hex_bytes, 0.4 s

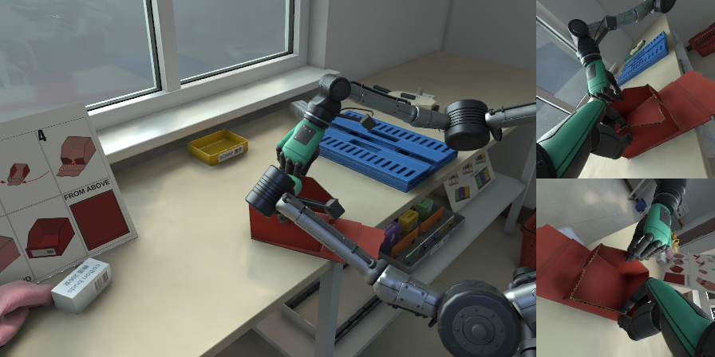R 66 529 875, -11 97 23, -61 12 -78, 0, tips 14 36 123, 18 47 123, 6 45 63, -10 43 56, -22 42 51. L 34 531 742, -7 95 31, -27 28 -92, 0, tips 15 -43 122, 17 -54 124, 7 -45 63, -10 -43 56, -22 -41 51. Base. Camera 1410, 0 51 86, 100 0 0

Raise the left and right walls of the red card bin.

80D7FD80E7F47CB80CFFF80080080080080080080080080080080080080080080080F81C80D8297EC84DFFF800800800800800800800800800800800800800800800800800800
